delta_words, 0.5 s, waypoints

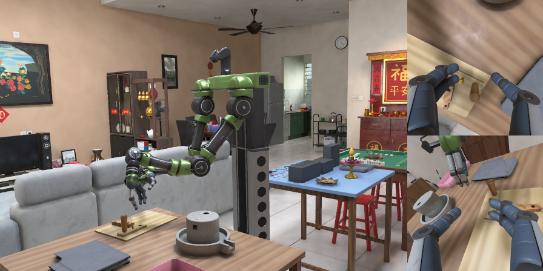R -336 516 1924, -4 37 -93, -92 36 18, 50, tips 0 -34 146, 12 33 147, -12 33 147. L -330 531 1726, 21 98 -2, -24 3 -97, 57, tips 0 38 145, 12 -37 147, -12 -36 147. Base. Camera 1502, 0 12 99, 100 3 0

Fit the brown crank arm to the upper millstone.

R right 3 up 2 tipaway 0 open 1t500500500i500500500m500500500 L right 3 up 1 tipaway 0 open 1t500500500i500500500m500500500 B517430407
